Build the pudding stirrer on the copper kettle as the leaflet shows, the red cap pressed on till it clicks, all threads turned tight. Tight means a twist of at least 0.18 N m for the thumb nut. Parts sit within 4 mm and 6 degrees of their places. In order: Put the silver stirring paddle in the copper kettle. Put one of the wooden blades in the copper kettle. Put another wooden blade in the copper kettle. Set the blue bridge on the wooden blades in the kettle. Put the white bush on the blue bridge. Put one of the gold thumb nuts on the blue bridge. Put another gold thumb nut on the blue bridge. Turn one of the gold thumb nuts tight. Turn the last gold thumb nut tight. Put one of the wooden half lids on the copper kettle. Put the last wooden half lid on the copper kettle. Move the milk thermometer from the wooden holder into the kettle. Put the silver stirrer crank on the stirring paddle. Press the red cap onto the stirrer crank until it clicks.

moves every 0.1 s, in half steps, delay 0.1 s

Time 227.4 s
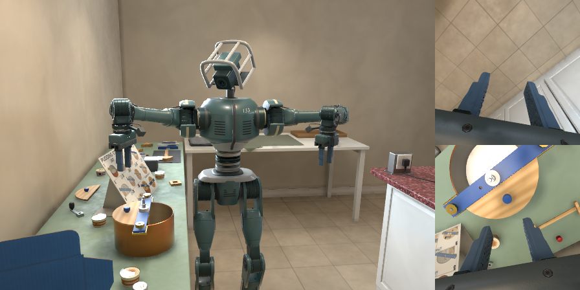C513 R417586552499600500472499404043e399545624 L616600615500600500577500563048e651555680

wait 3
B499500499
B491499492
R500500500 B478497481
B463496468
B450496458
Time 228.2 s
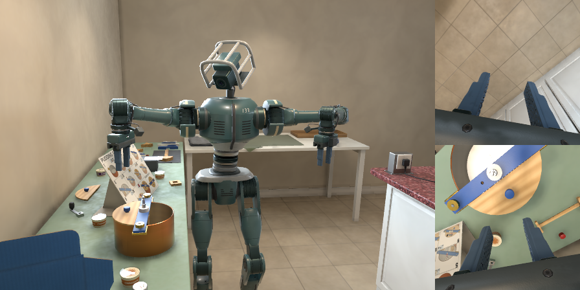C513 R411587560499600500469500405043e394545637 L613600616500600500579500561048e649555681

B442495451
B438495448
B440495449
B445496453
B454496461
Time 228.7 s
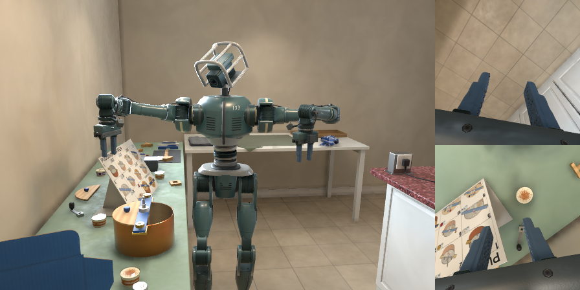C513 R384586611500600500453499412043e382546690 L593600631500600500589500546048e640555688

R501500496501500499500 B467497472
B482498484
hold
hold
hold
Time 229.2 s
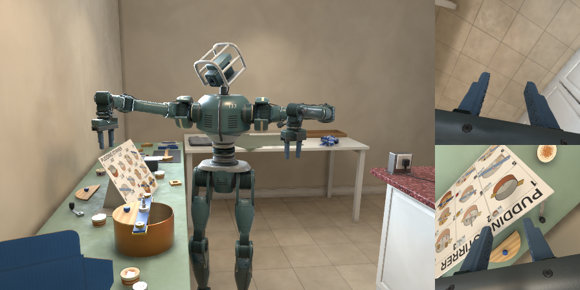C513 R377586633500600500446500416043e380545706 L586600637500600500592500539048e638555690

hold
R500500503
hold
hold
hold
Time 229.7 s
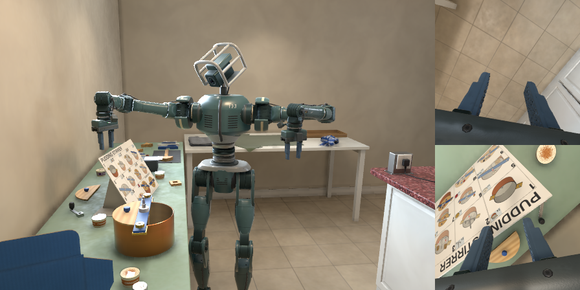C513 R377587632500600500447500415043e380545706 L586600637500600500592500539048e638555690

hold
R492500509500498500507
R480502522500496500500
R461508543500492500500
R447516562500490500500
